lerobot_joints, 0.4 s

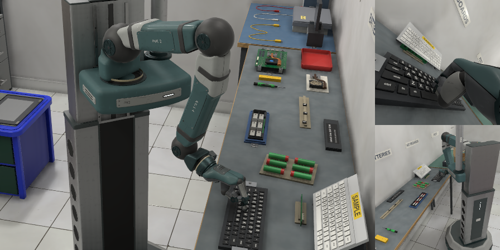R joints -22 67 132 -87 0, 468 185 21, 48 20 -85, 79 32 52, 0, tips 21 44 81, 17 51 125, 6 44 74. Torso joints 724. Base. Camera 1456 -560 922, -77 43 -47, 47 88 4
{"j1.pos": -22.4, "j2.pos": 67.1, "j3.pos": 132.1, "j4.pos": -87.4, "j5.pos": 0.1, "grip.pos": 0, "thumb_x.pos": 21.1, "thumb_y.pos": 43.7, "thumb_z.pos": 80.6, "index_x.pos": 16.7, "index_y.pos": 50.6, "index_z.pos": 125.3, "middle_x.pos": 6.3, "middle_y.pos": 43.5, "middle_z.pos": 74.5, "t1.pos": 724.4, "forward.pos": 0.0, "left.pos": 0.0, "turn_left.pos": 0.0}

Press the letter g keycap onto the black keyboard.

{"j1.pos": -23.3, "j2.pos": 64.7, "j3.pos": 133.3, "j4.pos": -85.2, "j5.pos": 0.1, "grip.pos": 0, "thumb_x.pos": 21.1, "thumb_y.pos": 43.8, "thumb_z.pos": 80.6, "index_x.pos": 17.7, "index_y.pos": 46.2, "index_z.pos": 124.2, "middle_x.pos": 6.0, "middle_y.pos": 43.7, "middle_z.pos": 75.0, "t1.pos": 722.9, "forward.pos": 0.0, "left.pos": 0.0, "turn_left.pos": 0.0}
